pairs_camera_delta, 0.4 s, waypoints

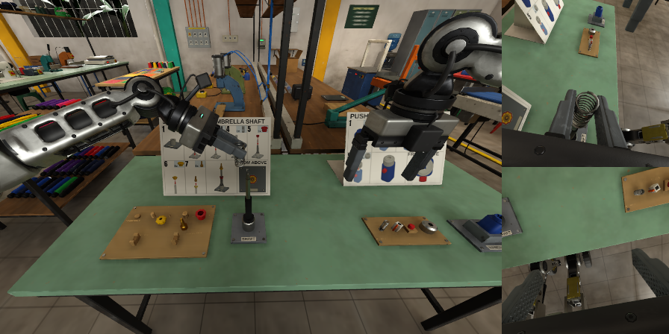R 254 13 346, 0 80 59, 100 -1 1, 110. L -24 -41 402, 84 44 33, 1 59 -81, 24. Base. Camera 505, 0 -80 -59

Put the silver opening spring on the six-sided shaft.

R: position x=+0 y=-1 z=+1 | L: position x=+18 y=+3 z=-1 rotation rx=+0.1 ry=+1.1 rz=+0.8 grip=-24
